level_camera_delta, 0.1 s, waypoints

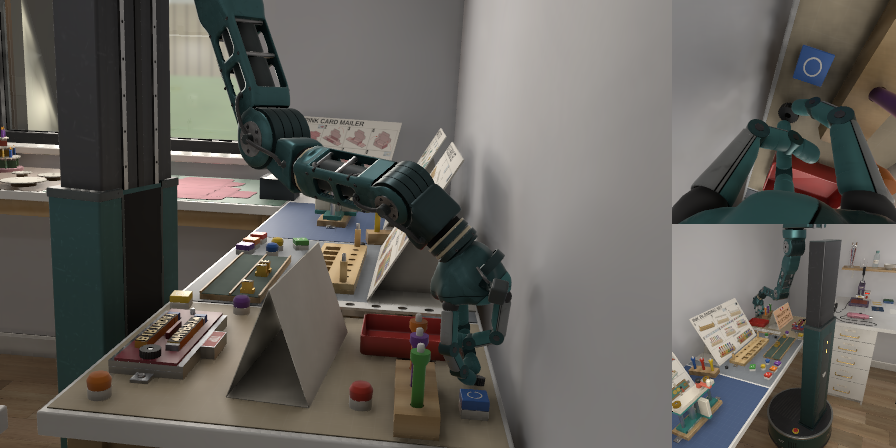R 194 339 785, 17 98 -6, -92 18 34, 30, tips 0 30 107, 17 10 152, -17 10 153. Base. Camera 372, 1 20 98, 100 -4 0

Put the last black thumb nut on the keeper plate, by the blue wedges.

R500500500500499501486i500500500m507496496 B500500500
